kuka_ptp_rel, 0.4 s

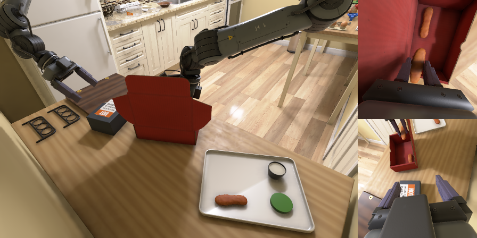R joints 47 57 -73 95 -57 18 19, 401 -191 1083, -13 68 -72, 98 19 0, 94. L joints 29 45 -79 114 -49 -53 -131, 287 129 975, 18 -14 -97, -97 -20 -15, 34. Torso joints 774. Base. Camera 809 366 1430, -69 -34 -64, -40 92 -6

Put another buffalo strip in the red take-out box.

L: PTP_REL {A1 0.49, A2 -2.70, A3 0.31, A4 -1.66, A5 -1.79, A6 -0.61, A7 1.42}
L: GRIP(31.4)
